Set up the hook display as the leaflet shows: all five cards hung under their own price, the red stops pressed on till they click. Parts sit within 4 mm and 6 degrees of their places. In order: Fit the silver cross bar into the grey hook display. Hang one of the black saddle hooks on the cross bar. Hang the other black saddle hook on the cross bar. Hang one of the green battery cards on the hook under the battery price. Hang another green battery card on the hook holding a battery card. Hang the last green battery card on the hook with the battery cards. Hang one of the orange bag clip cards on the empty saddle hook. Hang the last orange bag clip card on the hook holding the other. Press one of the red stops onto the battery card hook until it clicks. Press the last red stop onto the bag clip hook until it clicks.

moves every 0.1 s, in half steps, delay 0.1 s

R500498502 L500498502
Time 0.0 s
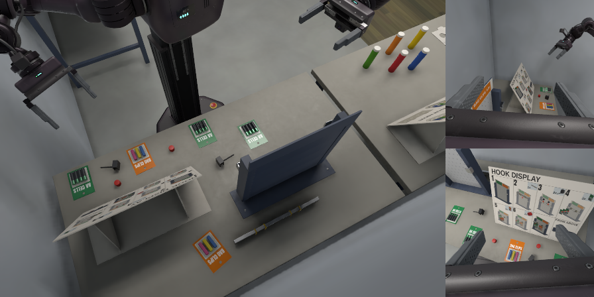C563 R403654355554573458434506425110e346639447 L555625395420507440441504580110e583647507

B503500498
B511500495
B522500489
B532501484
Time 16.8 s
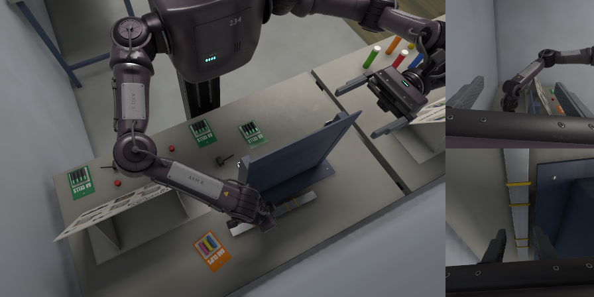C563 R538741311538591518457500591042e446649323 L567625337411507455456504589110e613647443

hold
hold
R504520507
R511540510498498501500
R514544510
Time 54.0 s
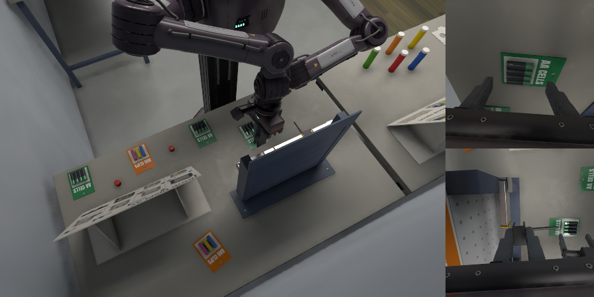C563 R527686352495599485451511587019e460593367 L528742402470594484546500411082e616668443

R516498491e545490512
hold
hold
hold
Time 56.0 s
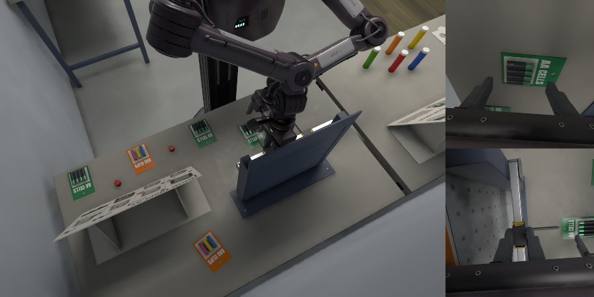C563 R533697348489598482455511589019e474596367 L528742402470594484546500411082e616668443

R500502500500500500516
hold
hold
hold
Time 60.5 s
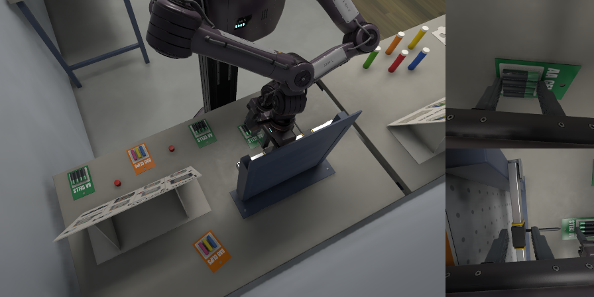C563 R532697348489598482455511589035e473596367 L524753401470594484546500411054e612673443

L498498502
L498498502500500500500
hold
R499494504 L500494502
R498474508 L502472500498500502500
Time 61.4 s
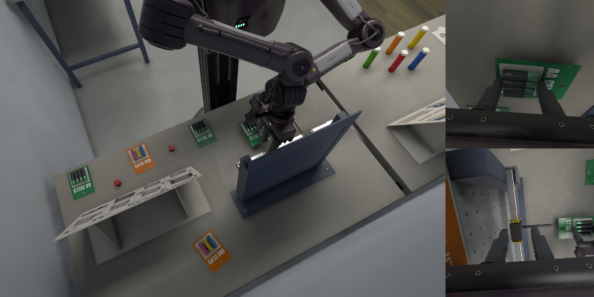C563 R530690351490598484458510590035e469591368 L526745400465592481543498410054e617670447

R438498540515528485540 L541476488467508513500
R433508535515528485540 L537480491465508509500
R433514529515530487528 L532480493464506505500
R429524526517530487500 L530480492463502502500
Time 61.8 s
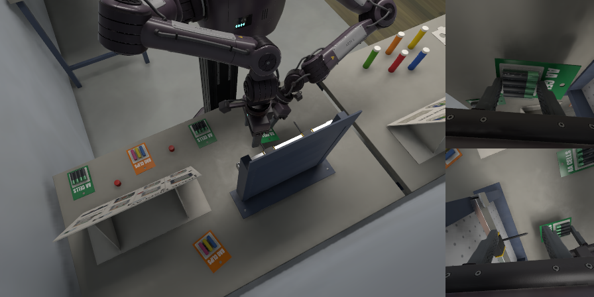C563 R517689359500600496479504598075e447595367 L535740397454581463538480410054e627665466

R426532521515530487500e400548518 L528482494461502500500
R421542514515532489500e400554526 L524484495462500496500
R418548509514532491500e401570532 L520484494462498494500
R416554503512530490500e407586542 L518484494462498494500
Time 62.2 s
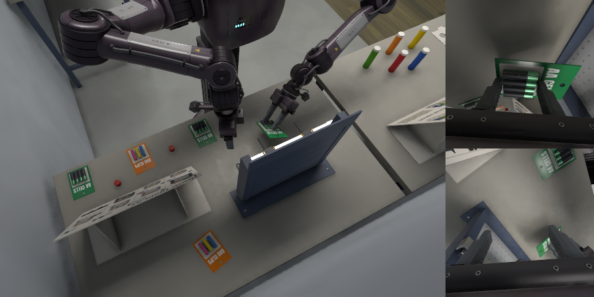C563 R501696363510599507503493600088e423607371 L542736396454567442536455418054e630663481

R415558496510528492500e413592551 L517484495465496493500
R416560492509528496500e427588554 L515482495466494489500
R417558488509526498500e443570555 L511484494466492487500
R415558486506526499500 L513484495466492487500
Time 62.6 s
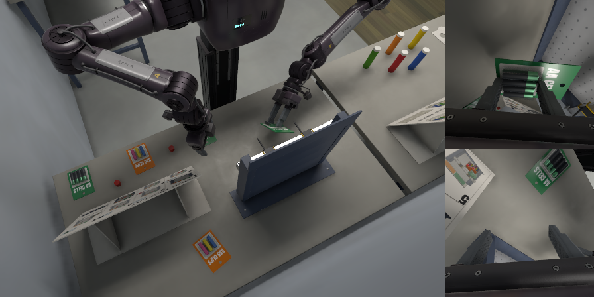C563 R483709362518598512524484596088e404626383 L545732394459552425535433434054e629664488

R415556484504524501500 L513484497466490485500
R414554484503524503500 L511482494467488483500e483534494
R412550483503524503500e476518544 L509482494469488481500
R410548481501522504500e482504535 L510480492471486482500
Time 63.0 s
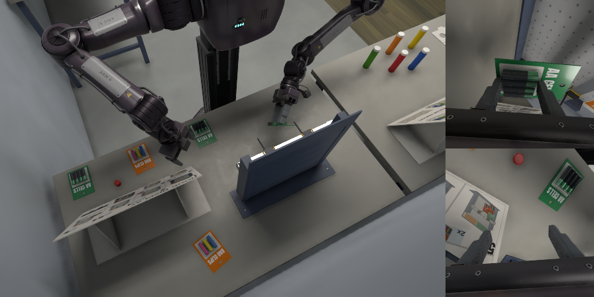C563 R463722359521597513542479588088e394636396 L548729393471536411530415456054e626671489

R408546480501520506500e486500528 L508482491473484482500
R406540482501520506500e489500524 L508482491474482480500
R404534482500522508500e492502521 L510480490474482478500
R404530482500520508500e495502515 L511478488476480479500
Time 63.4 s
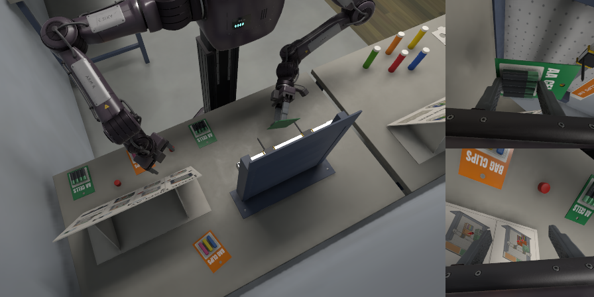C563 R442732354520597511556479580088e391637404 L550725390486519403520405478054e620680487

R401528485500518510500 L511478486478480479500
R399522487500518510500 L510480484479480481500e455544492
R396516488500520510500 L510482482481478482500e449544501
R396512488499518512500 L509484486486482487500e456534503
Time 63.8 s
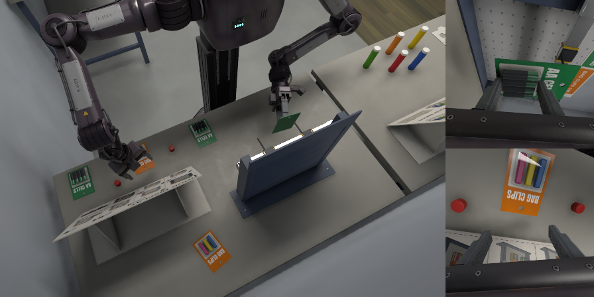C563 R420739350515598509569483571088e390637407 L552721387502503400506400497054e611690485

R396508490499516512500 L506488491491488492500e469522502
R395504492499516512500 L505494495495494495500
R395502492499518514500
R395500492499516514500
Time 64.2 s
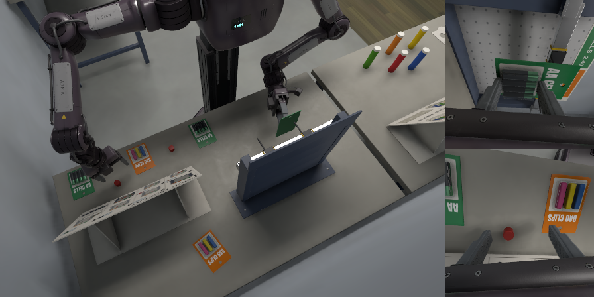C563 R396741348508599508579489560088e390637407 L553719384512496401498400504054e604695485

R395498494499516512500
R396500496500516510500
R404502498500514510500
R427500499498510508500
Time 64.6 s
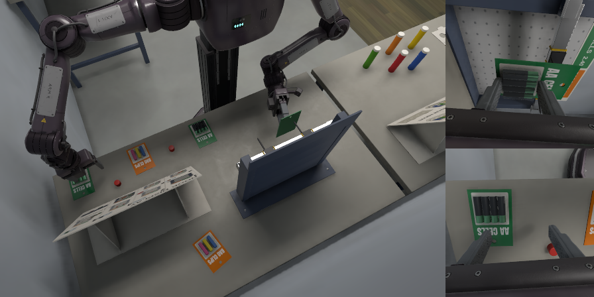C563 R373742346500600508587496550088e391636403 L553719384512495401498400504054e604695485

R451498500499508506500
R475498501
hold
hold
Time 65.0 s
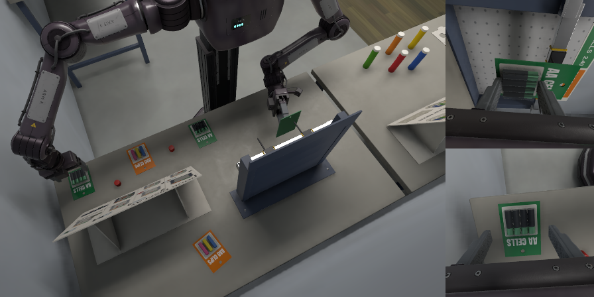C563 R361742345496600508590500544088e393636398 L553719384512496401498400504054e604695485

hold
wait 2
R503498503
hold
R503498503
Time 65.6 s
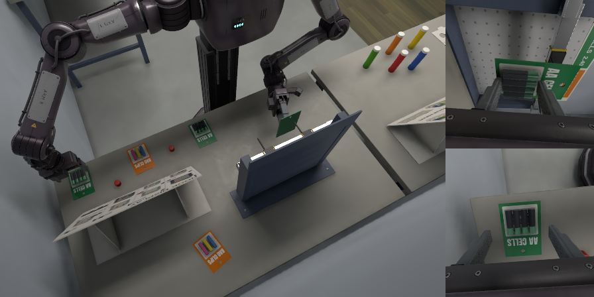C563 R361742345496600508590500544088e393636398 L553719384512495401498400504054e604695485

hold
hold
hold
L506496489498500500500e495502505
L511496478e494504507
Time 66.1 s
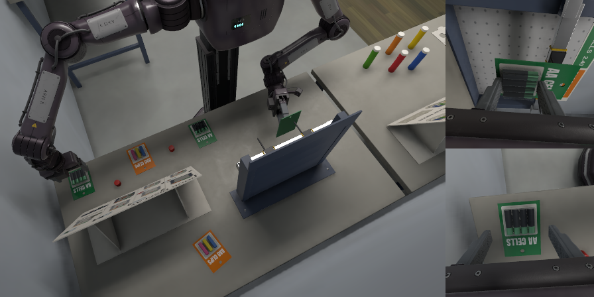C563 R361742345496600508590500544088e393636398 L553719383512495401498400504054e604695485

L513498476e498502500
L513498478
L515496479
L515498477
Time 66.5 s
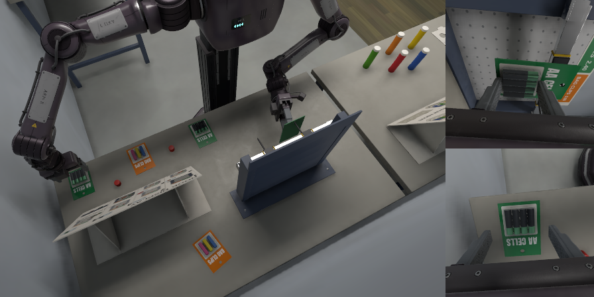C563 R361742345496600508590500544088e393636398 L556718377512495401498400505054e604695485

L516500473
L516498471
L516498473
L515500477
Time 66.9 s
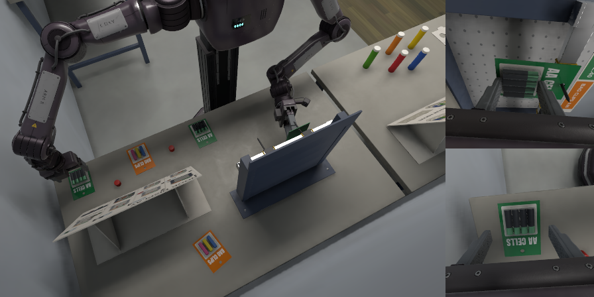C563 R361742345496600508590500544088e393636398 L559718371512495401498400505054e605695483

L511500488
L504498499
hold
hold
hold
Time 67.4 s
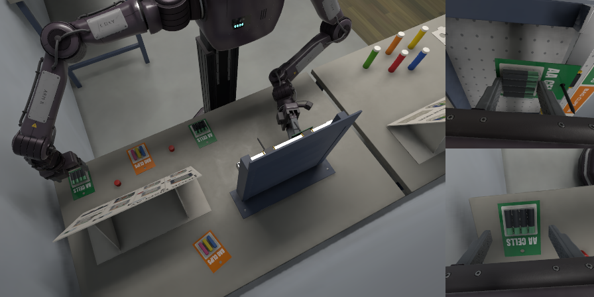C563 R361742345496600508590500544088e393636399 L561718368512495401498400505054e605694481

hold
hold
L501500504
hold
hold
L502498502
L502498502500500500516
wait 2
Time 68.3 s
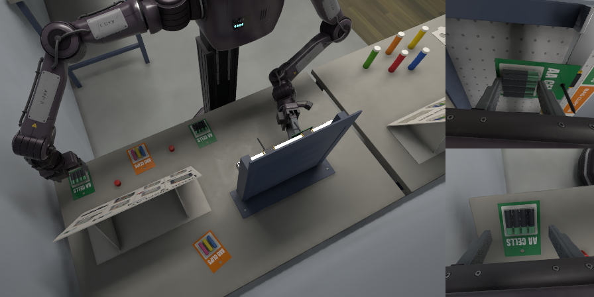C563 R361742345496600508590500544088e393636399 L561719368512495401498400505054e605694481

hold
hold
hold
hold
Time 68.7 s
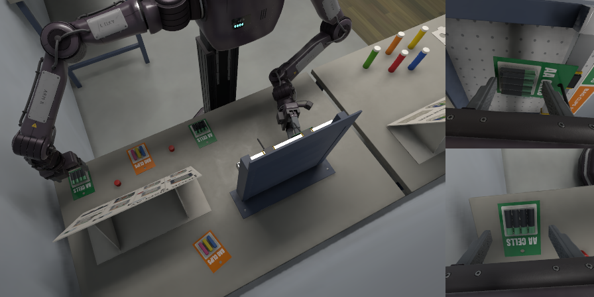C563 R361742345496600508590500544088e393636399 L561718368512495401498400505070e605694481

hold
L488500526
L476502546500502502512
L471508539509506508500
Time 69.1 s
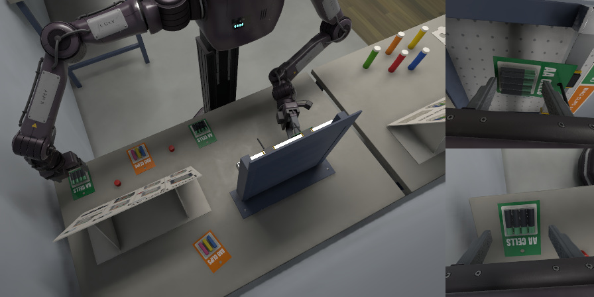C563 R361742345496600508590500544088e393636398 L559719372512495401498400505070e605695484

L469516520519510516500
L467522509523512519500e516488499
L466524505524514520500
L464522505526514522500
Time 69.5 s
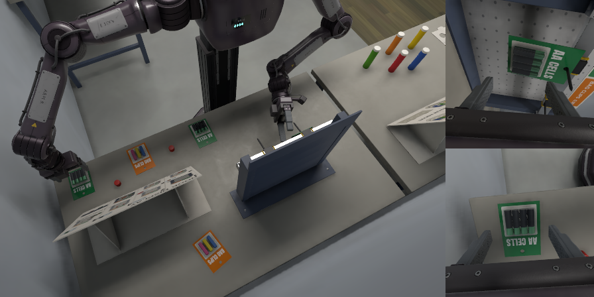C563 R361742345496600507590500544088e393636398 L552723376504510401509401490082e608692485

L463520509528514522500
L463520511526514520500
L461520512526514520500
L460520514528512520500
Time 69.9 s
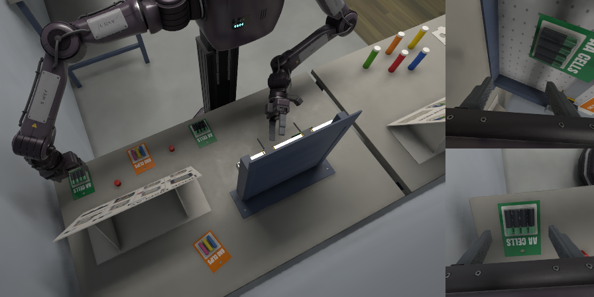C563 R361742345496600508590500544088e393636398 L545727377492527404522407472082e610690485

L458518514528512520500
L456518515529512518500
L453518519531510519500
L449516520531510519500
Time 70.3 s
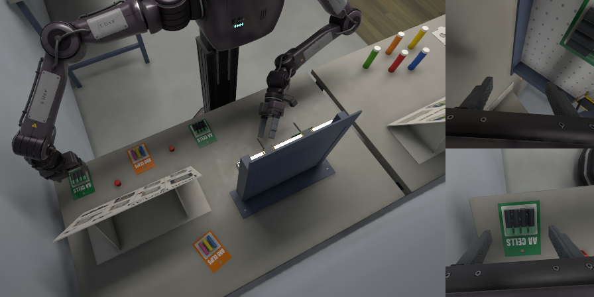C563 R361742345496600508590500544088e393636398 L535732379478545414531419450082e613688484

L446516521531510517500e500500473
L444516525531508517500
L441514528534508515500
L434514531534506513500
